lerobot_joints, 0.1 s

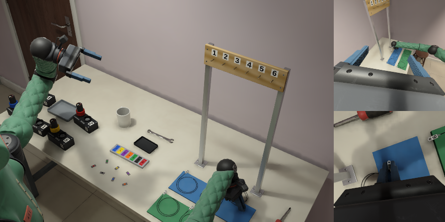R joints 77 12 -82 59 -133 96 104, 1026 -64 22, 26 -43 -86, -86 -52 0, 9. L joints 86 72 -21 137 -89 82 25, 484 313 634, 85 -40 -34, -50 -82 -28, 110. Torso joints 555. Camera 428 -925 1402, 21 74 -63, 96 -28 0
{"right_j1.pos": 77.2, "right_j2.pos": 11.6, "right_j3.pos": -81.5, "right_j4.pos": 59.0, "right_j5.pos": -133.2, "right_j6.pos": 96.1, "right_j7.pos": 104.3, "right_grip.pos": 8, "left_j1.pos": 86.0, "left_j2.pos": 72.3, "left_j3.pos": -20.8, "left_j4.pos": 136.8, "left_j5.pos": -88.9, "left_j6.pos": 82.1, "left_j7.pos": 25.2, "left_grip.pos": 100, "t1.pos": 555.0}

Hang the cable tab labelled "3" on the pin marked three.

{"right_j1.pos": 78.4, "right_j2.pos": 11.9, "right_j3.pos": -81.1, "right_j4.pos": 59.9, "right_j5.pos": -132.5, "right_j6.pos": 97.5, "right_j7.pos": 104.1, "right_grip.pos": 0, "left_j1.pos": 86.2, "left_j2.pos": 72.3, "left_j3.pos": -20.7, "left_j4.pos": 136.9, "left_j5.pos": -88.8, "left_j6.pos": 82.2, "left_j7.pos": 25.3, "left_grip.pos": 100, "t1.pos": 555.1}
